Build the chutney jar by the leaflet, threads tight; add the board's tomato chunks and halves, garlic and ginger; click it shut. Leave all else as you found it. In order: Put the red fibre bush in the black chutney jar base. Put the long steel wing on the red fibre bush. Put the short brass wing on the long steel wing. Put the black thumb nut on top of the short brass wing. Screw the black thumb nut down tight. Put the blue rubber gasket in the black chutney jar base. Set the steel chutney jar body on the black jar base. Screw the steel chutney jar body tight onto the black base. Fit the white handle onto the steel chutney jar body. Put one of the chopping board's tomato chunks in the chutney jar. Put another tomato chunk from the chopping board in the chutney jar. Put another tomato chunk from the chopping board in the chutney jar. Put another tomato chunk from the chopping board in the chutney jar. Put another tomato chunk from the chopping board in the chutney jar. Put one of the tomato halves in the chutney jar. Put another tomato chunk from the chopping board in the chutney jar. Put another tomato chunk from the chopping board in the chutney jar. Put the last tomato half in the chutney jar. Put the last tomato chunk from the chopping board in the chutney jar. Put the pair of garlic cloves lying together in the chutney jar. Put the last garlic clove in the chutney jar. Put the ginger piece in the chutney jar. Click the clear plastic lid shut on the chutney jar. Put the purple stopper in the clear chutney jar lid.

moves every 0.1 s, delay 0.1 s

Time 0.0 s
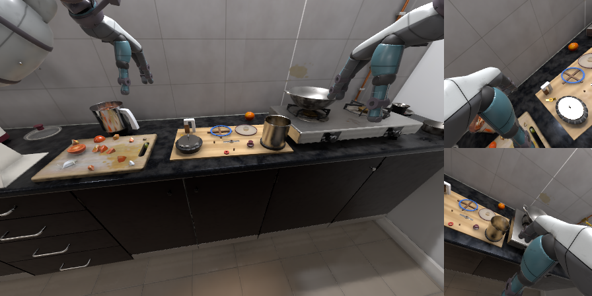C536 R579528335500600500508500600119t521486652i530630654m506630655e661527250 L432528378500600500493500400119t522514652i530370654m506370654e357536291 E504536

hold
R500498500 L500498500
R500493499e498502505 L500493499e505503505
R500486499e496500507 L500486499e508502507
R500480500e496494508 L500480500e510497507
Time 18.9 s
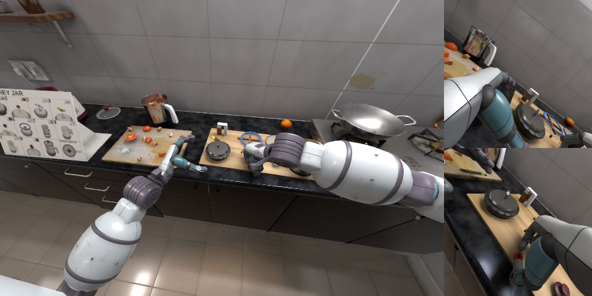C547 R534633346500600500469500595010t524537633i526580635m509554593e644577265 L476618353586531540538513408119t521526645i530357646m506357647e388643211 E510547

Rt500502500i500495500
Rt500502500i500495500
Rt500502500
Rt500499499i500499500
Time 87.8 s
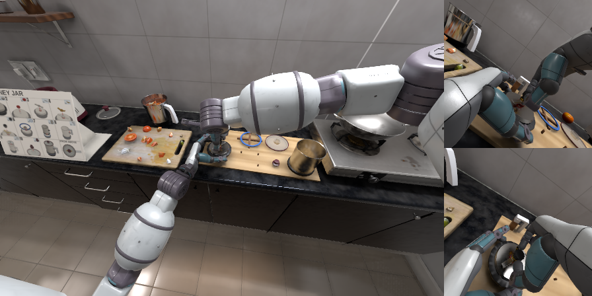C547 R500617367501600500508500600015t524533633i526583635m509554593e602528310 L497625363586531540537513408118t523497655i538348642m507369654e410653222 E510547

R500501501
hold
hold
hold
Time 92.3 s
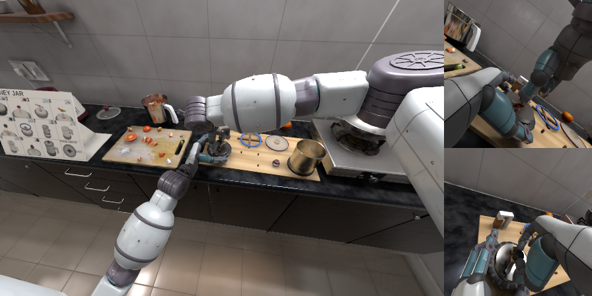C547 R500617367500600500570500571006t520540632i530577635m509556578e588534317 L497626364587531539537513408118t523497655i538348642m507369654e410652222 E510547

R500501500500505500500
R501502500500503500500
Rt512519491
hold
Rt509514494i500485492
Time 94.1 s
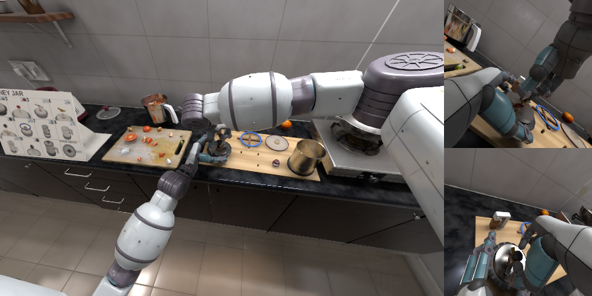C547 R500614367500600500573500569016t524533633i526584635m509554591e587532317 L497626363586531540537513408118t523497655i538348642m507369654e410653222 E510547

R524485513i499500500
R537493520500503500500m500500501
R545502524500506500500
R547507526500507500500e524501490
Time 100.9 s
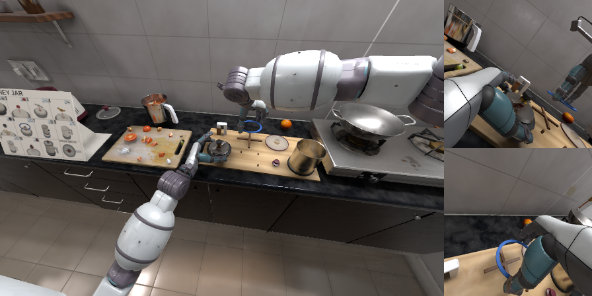C547 R532602384500600501583500556099t522501654i534622655m509619654e606526308 L497625363586531540538514408118t523497655i538348642m507369654e411653222 E510547

R462489481499503500500e476494511
R455497477499503500500e469499514
R453498477500503499500e463490514
R453500475500503499500e460484513
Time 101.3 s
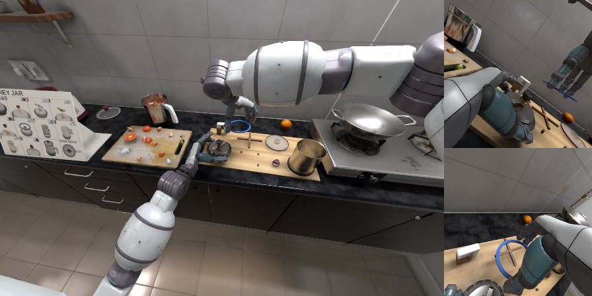C547 R513600375500600501585500553099t522501654i534622655m509619654e594523313 L497626363586531540538513408118t524497655i538348642m507369654e411653221 E510547

R455500476499503500500e461490512
R463506480499503500500e468501510
R473511487
R486518494
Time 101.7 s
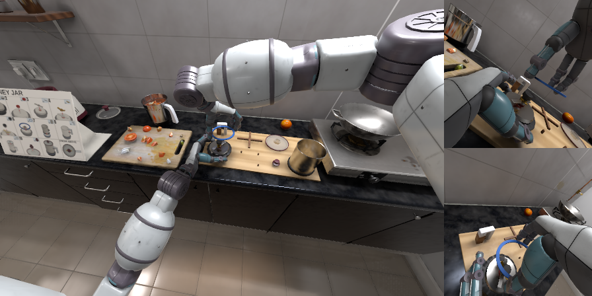C547 R499603368500600500587499550099t522501654i534622655m509619654e581521318 L497625363586531540538513408118t524497655i538348642m507369654e411653222 E510547

R495523498
R500517500
R501508500
R500502500
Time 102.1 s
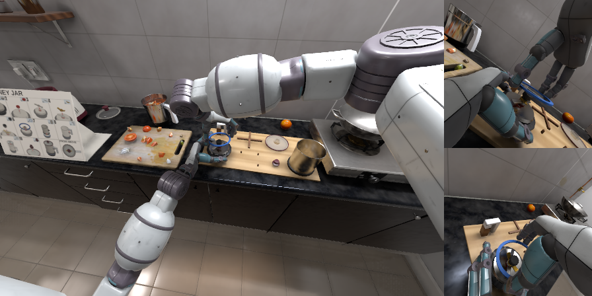C547 R498609367500600500587500550099t522501654i534622655m509619654e579526319 L497625363586531540538513408118t524497655i538348642m507369654e411653222 E510547

hold
R500500500
hold
R500501500501500501500
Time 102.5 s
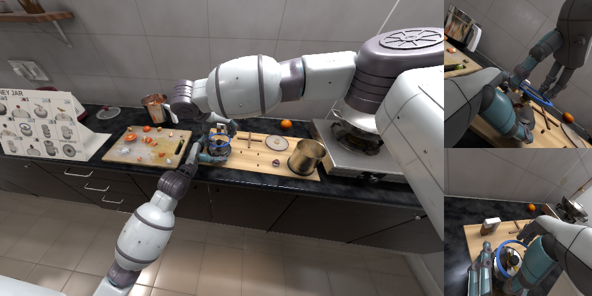C547 R498609367500600500587500550099t522501654i534622655m509619654e579526319 L497625363586531540538513408118t524497655i538348642m507369654e411653222 E510547

R500506499504500503500
R500512498508500505500e510505498
R500515498510500506500e510508498
R500514499510500506500e510509498
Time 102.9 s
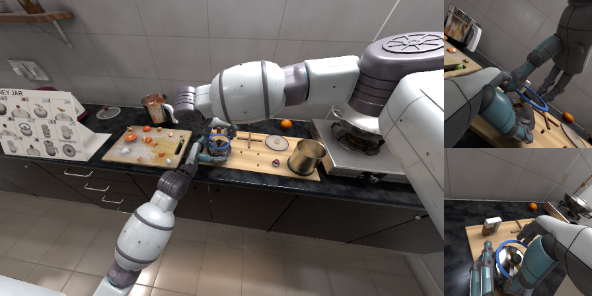C547 R498614367493599512587500550099t522501654i534622655m509619654e582528318 L497625363586531540538513408118t523497655i538348642m507369654e411653222 E510547

R500513499506500504500e505508499
R500511500
R500509500
R500509500
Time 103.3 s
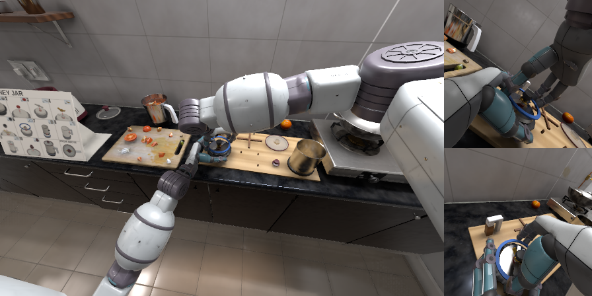C547 R498618367491598515587500550101t522500654i534622655m509620654e584531318 L497625363586531540538513408118t524497655i538348642m507369654e411653222 E510547

R500506500
R500503500
hold
hold
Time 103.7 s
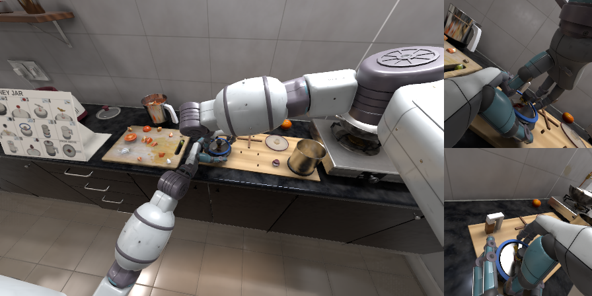C547 R498619367491598515587500550103t522498653i534622655m509621654e584532318 L497625363586531540538513408118t524497655i538348642m507369654e411653222 E510547

hold
R501500500t500502500m500498500
R501501499t500501500m500499500
R501501499t500501500i500501500m500499500
Rt500500501m500501500
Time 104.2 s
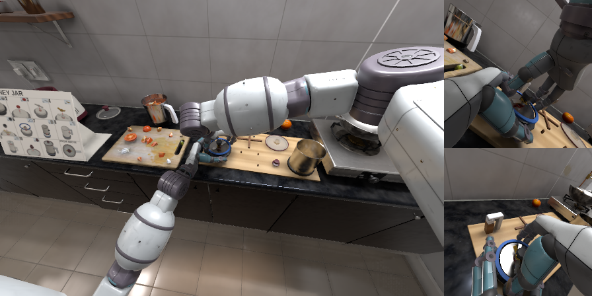C547 R498620367491598515587500550105t522497653i534623655m509622654e584533318 L497625363586531540538513408118t524497655i538348642m507369654e411653222 E510547

Ri500502500
R500501500t500499500i500502500m500501500
Rt500495500i500505500m500505500
Rt500490498i500505499m500509500
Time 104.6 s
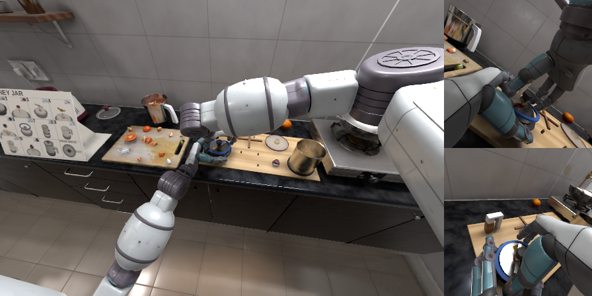C547 R498620367491598515587500550113t521493653i534627654m509626654e584533318 L497625363586531540538513408118t524497655i538348642m507369654e411653222 E510547

Ri500504499m500507500
R500498500m500503500
R500486500
R501473500e503483498
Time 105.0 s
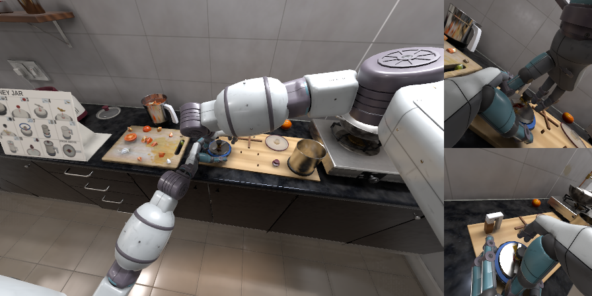C547 R498616367491598515587500550119t521486652i534630654m509631654e585532318 L497625363586531540538513408118t524497655i538348642m507369654e411653221 E510547

R507467499e510477495
R517470497500499500500
R534477494500492499500
R549484491499484498500e557481474
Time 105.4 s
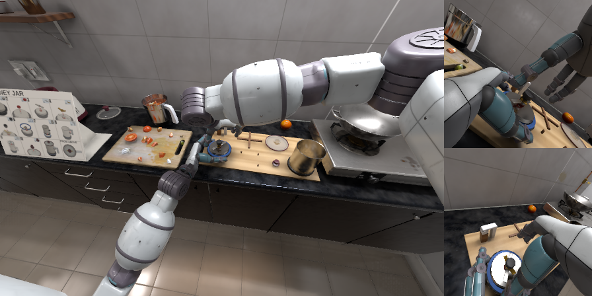C547 R508605365491599515582499557119t522486652i534630654m509631654e594524314 L497626364586531540537513408118t524497655i538348642m507369654e411653221 E510547

R559487489498478497500e568479464 L501500500500500500500
R562488487498474496500e572480455
R562488487498472496500e575486447
R562488487498472497500e573490438
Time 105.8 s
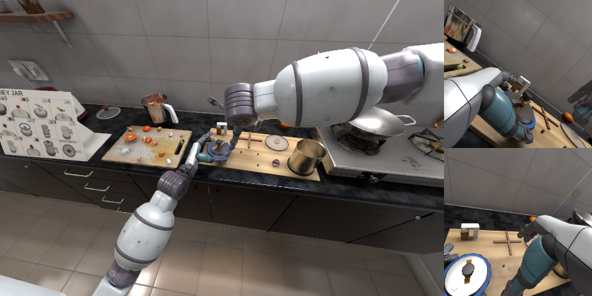C547 R531600360492599509559497581119t522486652i534630653m509631654e623515295 L497625363586531540537514408118t524497655i538348642m507369654e410653222 E510547

R562490487498473497500e568494433
R562489488498473497500e563499428
R562489488498473496500e556504426
R562490488498473496500e549507425
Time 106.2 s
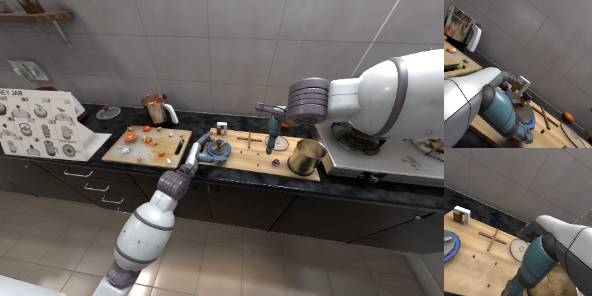C547 R560595353496600503517497598119t522486652i534630653m509631654e649514265 L497625363586531540537514408118t523497655i538348642m507369654e410653222 E510547

R559489488498473497500e539505428
R557491489498475497500e530506435 L500501500
R551499490498481498500
R545508492499489499500
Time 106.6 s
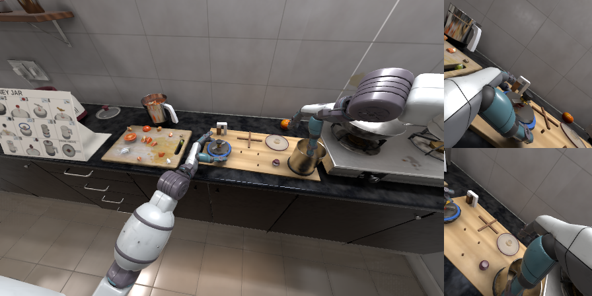C547 R583592348499600500485499599119t522486652i534630653m509631654e662517238 L497625363586531540537514408118t524497655i538348642m507369654e410653222 E510547

R529513495
R512508499
R501503501
hold
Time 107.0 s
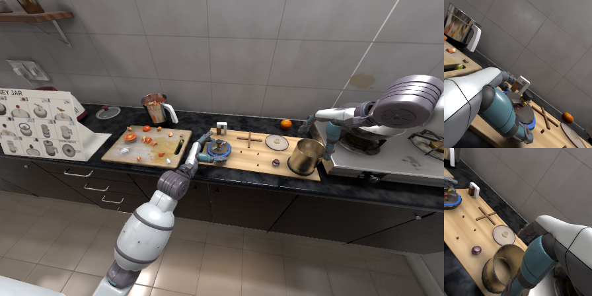C547 R588595347499600500484500599119t522486652i534630653m509631654e665521232 L497625363586531540537514408118t524497655i538348642m507369654e410653222 E510547

hold
hold
hold
hold
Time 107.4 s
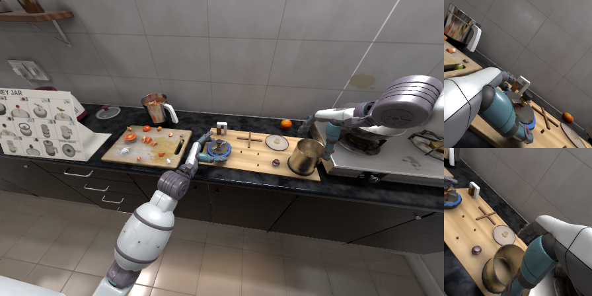C547 R588596347500600500484500599119t522486652i534630653m509631654e665521232 L497625363586531540537514408118t524497655i538348642m507369654e410653222 E510547

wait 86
R500500500500497500500t500503501i500498501m500496500
R500502499500486500500t500502501m500498500
R501504498500475500500m500498500e501499495
R502503498500469500500
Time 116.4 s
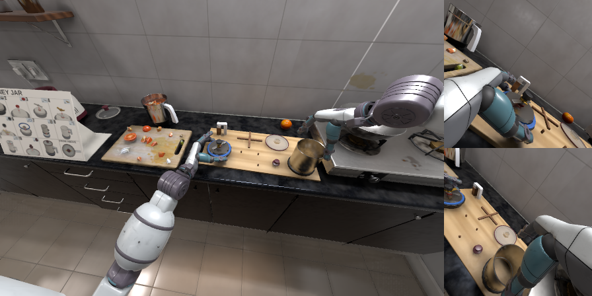C547 R588596346500600500471500596119t521488652i534628654m509628654e665521231 L497625363586531540537514408118t524497655i538348642m507369654e411653222 E510547

R501501500500469501500
R500506501500479501500e501514504
R500512501e501514503
R500516500
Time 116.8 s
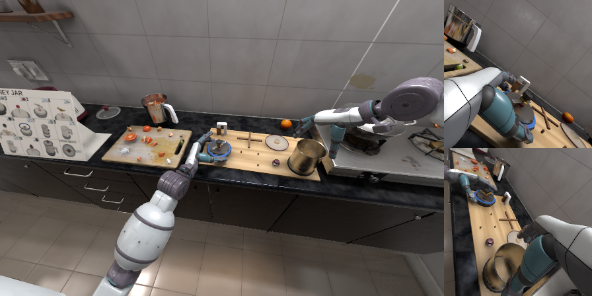C547 R589600346500600500439500579119t522488653i534628654m509628654e665525232 L497625363586531540537514408118t524497655i538348642m507369654e411653221 E510547

R500515500500500500500
R500511500
hold
hold
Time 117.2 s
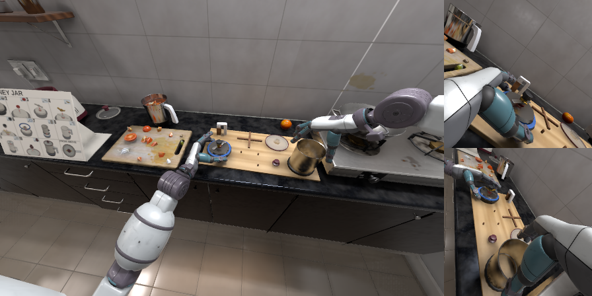C547 R589604346500600500439500579119t522488653i534628654m509628654e665527232 L497625363586531540537514408118t524497655i538348642m507369654e410653222 E510547

hold
Rt500505501i500498500m500497500
Rt500507501i500495500m500495500
Rm500495500
Rt500504500i500496500m500495500
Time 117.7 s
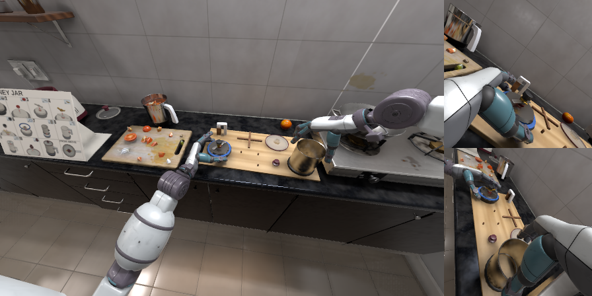C547 R589604346500600500439500579108t522495654i534623655m509624654e665527232 L497625363586531540537514408118t524497655i538348642m507369654e411653222 E510547

Rt500504500i500495500m500495500
Ri500495500m500495500
Rt500499500i500495500m500495500
Rt500509501i499496501m500495500
Rt500525502i499491502m500489500
Rt501540500i499485502m500484500
Ri499483502m500483500
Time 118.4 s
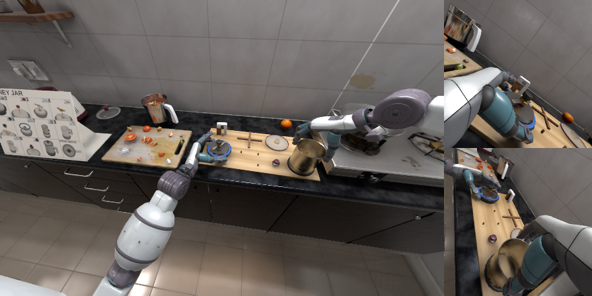C547 R589604346500600500439500579099t522500654i534618655m509619654e665527232 L497625363586531540537514408118t524497655i538348642m507369654e411653222 E510547

Rt501537499i499482501m500481499
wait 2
R496490501
R490479503500499500500
R479472505500495500500
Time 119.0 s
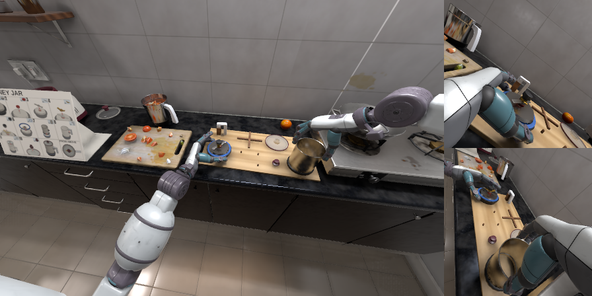C547 R586598347500600500438500578098t522500654i534618655m509619654e665526233 L497625363586531540538514408118t524497655i538348642m507369654e410653222 E510547

R468473507500489500500e491487524
R455478510500478500500e485487539
R446484512500468500500e479493552
R442488513499463500500e474499559
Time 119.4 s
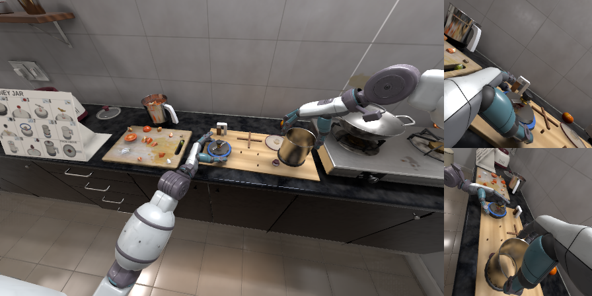C547 R566590351500600500414500551098t522500654i534618655m509619654e659521248 L497626363586531540538514408118t524497655i538348642m507369654e411653222 E510547

R441488514499462500500e468502562
R441487514500462501500e463503563
R441487513500462501500e457504563
R442488513500462500500e451504562
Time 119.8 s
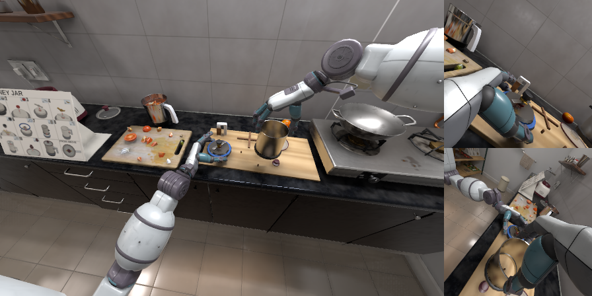C547 R541584357500600500400500497098t522500654i534618655m509619654e644522275 L497625363586531540538514408118t524497655i538348642m507369654e411653221 E510547

R441488513500463500500e444503561
R441488513499463500500e437503559
R442488513499462500500e431502555
R442488513500462500500e426501550
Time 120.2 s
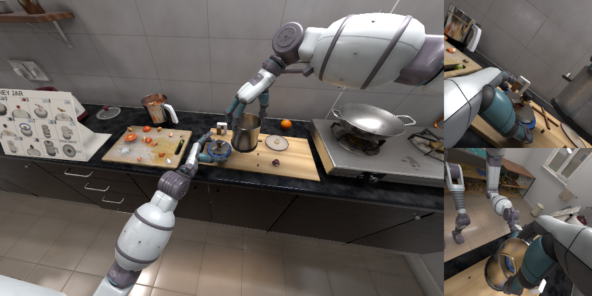C547 R517579362499600500417499445098t522500654i534618655m509619654e619524300 L497626363586531540538514408118t524497655i538348642m507369654e411653221 E510547

R443490513501465500500e424500543
R452502510500477499500e437502531
R464511508501491499500e458504519
R483514504501498499500e482507508
